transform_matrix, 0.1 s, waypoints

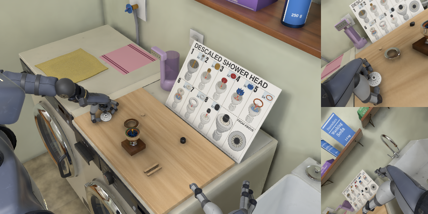R 457 -273 316, 50 86 -10, 86 -51 -7, 96, tips 15 -12 123, 21 106 124, 4 106 125, -13 107 122, -28 104 102. L 488 380 23, 11 -16 -98, -99 -2 -11, 31, tips 16 -15 107, 16 -78 108, 6 -44 74, -10 -40 66, -22 -39 59. Camera 88 -569 930, 44 63 -64, 82 -57 0
right matrix: 0.106 0.858 0.503 0.457 0.051 -0.509 0.859 -0.273 0.993 -0.066 -0.097 0.316; gripper: 0.096; thumb: 0.015 -0.012 0.123; index: 0.021 0.106 0.124; middle: 0.004 0.106 0.125; ring: -0.013 0.107 0.122; little: -0.028 0.104 0.102
left matrix: 0.001 -0.994 0.112 0.488 -0.988 -0.018 -0.156 0.380 0.157 -0.110 -0.981 0.023; gripper: 0.031; thumb: 0.016 -0.015 0.107; index: 0.016 -0.078 0.108; middle: 0.006 -0.044 0.074; ring: -0.010 -0.040 0.066; little: -0.022 -0.039 0.059

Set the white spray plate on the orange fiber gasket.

right matrix: 0.106 0.858 0.502 0.458 0.050 -0.509 0.859 -0.273 0.993 -0.066 -0.097 0.315
left matrix: 0.003 -0.993 0.115 0.488 -0.988 -0.021 -0.154 0.380 0.155 -0.113 -0.981 0.022; gripper: 0.032; thumb: 0.016 -0.015 0.108; index: 0.016 -0.079 0.108; ring: -0.010 -0.040 0.065; little: -0.021 -0.039 0.060
